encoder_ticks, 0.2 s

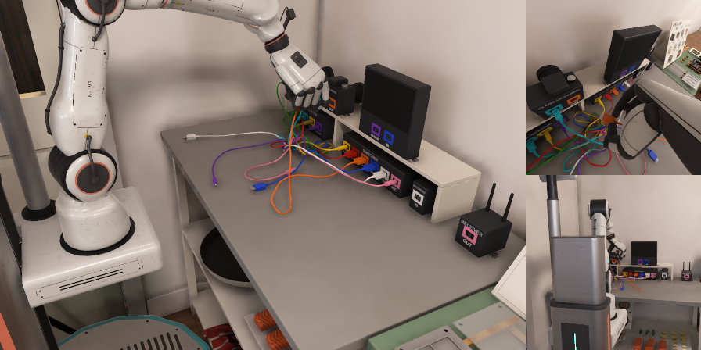R joints -14 8 98 -44 65 76, 662 88 1025, 16 30 -94, 47 -86 -20, 5, tips 24 48 154, 26 84 157, 9 64 89, -15 61 79, -32 59 72. Torso joints 436. Base. Camera 55 -946 1504, 36 78 -51, 91 -42 -1
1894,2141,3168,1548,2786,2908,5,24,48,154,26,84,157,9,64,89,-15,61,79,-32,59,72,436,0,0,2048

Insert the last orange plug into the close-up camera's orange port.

1831,2183,3134,1419,2863,3123,0,30,77,138,31,56,138,9,64,89,-15,61,79,-30,59,73,436,0,0,2048
